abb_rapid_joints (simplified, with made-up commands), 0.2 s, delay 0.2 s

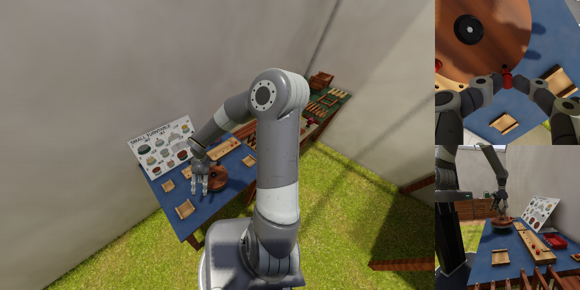R joints 7 32 39 124 -42 42 -126, 433 200 953, -5 1 -100, -98 19 6, 9, tips 0 -17 175, 30 99 175, 0 16 177, -30 99 175. Torso joints 836. Base. Camera 17 150 1703, 66 -6 -75, -9 -100 0
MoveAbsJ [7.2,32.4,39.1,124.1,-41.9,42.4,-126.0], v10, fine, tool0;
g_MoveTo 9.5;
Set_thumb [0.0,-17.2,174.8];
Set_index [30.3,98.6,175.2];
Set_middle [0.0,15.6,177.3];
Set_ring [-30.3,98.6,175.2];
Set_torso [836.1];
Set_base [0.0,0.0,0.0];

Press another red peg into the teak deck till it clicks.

MoveAbsJ [8.0,33.6,39.5,122.7,-41.3,44.3,-128.3], v30, fine, tool0;
g_MoveTo 0.0;
Set_thumb [0.0,8.4,161.7];
Set_index [30.3,98.5,175.2];
Set_middle [0.0,-24.8,153.1];
Set_ring [-30.3,98.5,175.2];
